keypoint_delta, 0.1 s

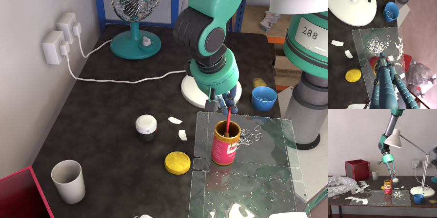R 175 602 649, 35 91 24, 79 -42 44, 13. Camera 756, 0 68 73, 100 0 0

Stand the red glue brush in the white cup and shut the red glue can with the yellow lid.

R500499501510494505490505493
